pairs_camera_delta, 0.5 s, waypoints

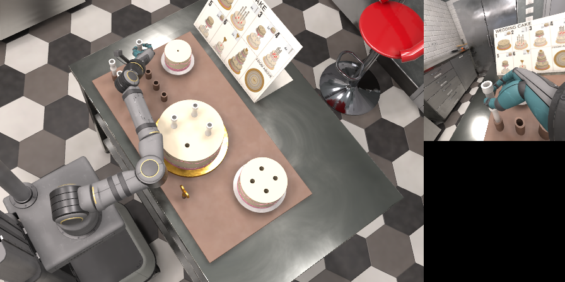R -257 -335 1661, -40 -51 76, 90 -37 23, 9, tips 13 25 104, 13 57 105, 5 36 62. Base. Camera 1570, 8 -38 -92

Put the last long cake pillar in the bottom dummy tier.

position x=+0 y=+0 z=+0 grip=-9 thumb thumb_x=+0 thumb_y=+8 thumb_z=-2 index index_x=+0 index_y=-6 index_z=-1 middle middle_x=+0 middle_y=+0 middle_z=-1 | base forward=+0 left=+0 turn_left=+0.0
